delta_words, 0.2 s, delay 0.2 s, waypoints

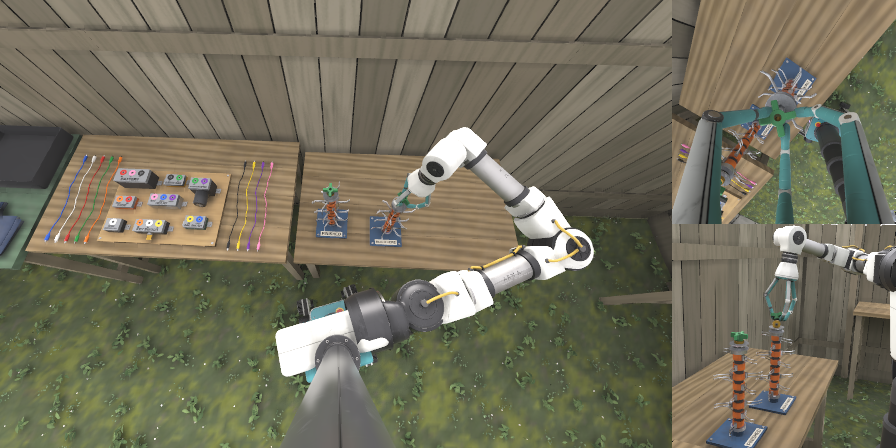R 236 816 400, -9 99 9, -1 9 -100, 26, tips 0 -23 198, 18 12 198, -9 8 195. Base. Camera 1164, 0 93 36, 100 0 0

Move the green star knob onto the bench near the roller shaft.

R right 1 up 13 away 2 tipnear 1 close 15t501518495i486474491m503497500 B500500500
